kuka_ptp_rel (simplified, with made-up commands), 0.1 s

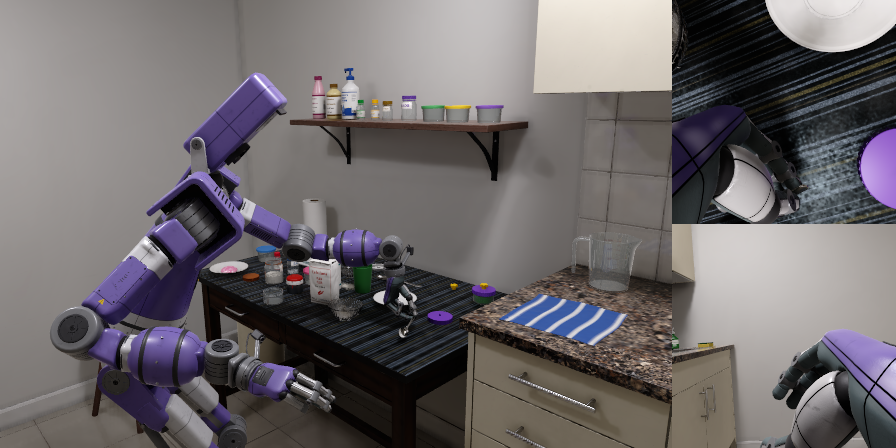R joints -28 23 32 129 -45 -29 128, 321 -489 151, 81 -13 -58, 24 -82 52, 35, tips 15 22 124, 24 72 125, 6 72 125, -10 40 66. L joints 78 13 -39 53 39 -85 160, 658 129 43, 55 -46 -70, 53 -46 71, 0, tips 16 -40 124, 24 -52 125, 6 -52 125, -10 -43 56. Torso joints 424. Base. Camera 249 -1396 710, 11 97 -23, 99 -12 -2

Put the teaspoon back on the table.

R: GRIP(35.4)
L: PTP_REL {A1 -0.13, A2 -0.38, A3 -0.02, A4 -1.17, A5 -0.22, A6 0.97, A7 -0.43}
